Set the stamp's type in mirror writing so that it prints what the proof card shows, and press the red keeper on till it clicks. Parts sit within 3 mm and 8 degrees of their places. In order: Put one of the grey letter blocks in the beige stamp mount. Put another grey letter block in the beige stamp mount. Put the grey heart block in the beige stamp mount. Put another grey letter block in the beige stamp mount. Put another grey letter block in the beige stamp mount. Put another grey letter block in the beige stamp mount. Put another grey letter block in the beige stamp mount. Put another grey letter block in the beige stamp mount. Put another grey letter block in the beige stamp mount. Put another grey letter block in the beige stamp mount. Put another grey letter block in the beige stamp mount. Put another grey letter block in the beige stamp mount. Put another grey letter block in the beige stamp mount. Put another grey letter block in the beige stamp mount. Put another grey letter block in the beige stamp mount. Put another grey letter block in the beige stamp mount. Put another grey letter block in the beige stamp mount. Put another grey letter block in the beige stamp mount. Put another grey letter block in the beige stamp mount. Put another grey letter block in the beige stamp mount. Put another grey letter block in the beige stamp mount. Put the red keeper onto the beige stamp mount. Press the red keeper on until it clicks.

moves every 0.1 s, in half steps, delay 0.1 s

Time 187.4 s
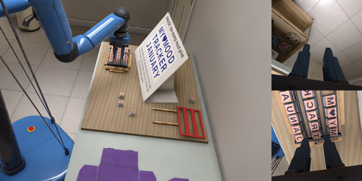C542 R500690519501600499600499496028e447648462 L408689548522597513447501585028e323643506

hold
hold
R507494482504504500500
R515490463506508500500
R522492441508512501500
R531494422512518499500
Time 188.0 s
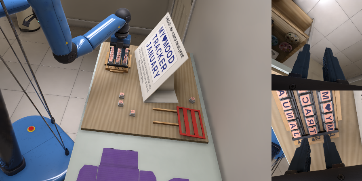C542 R502689516500600502600500493028e446648459 L408689548522597513447501585028e323643506

R539496402518526497500
R543498391522530495500
R544500387525534492500
R546500387525538490500
R546500387525540488500
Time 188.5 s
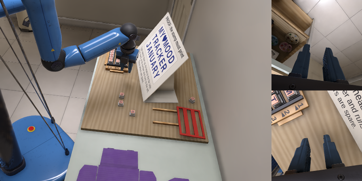C542 R512688489506598520595500468028e437650448 L408689547522597513447501585028e323643506

R547502389525542486500
R549502389523540486500
R557500392519538483500
R574500407517534483500
R593502424515530485500
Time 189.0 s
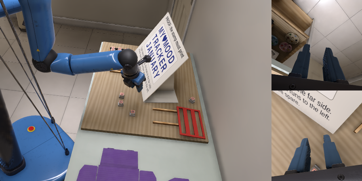C542 R526688458529589536576501435028e431650446 L407689547522597513447501585028e323643506

R609502451509524489500
R620500480505516490500
R624498500502508494500 L500500500
R626498510
R625498518
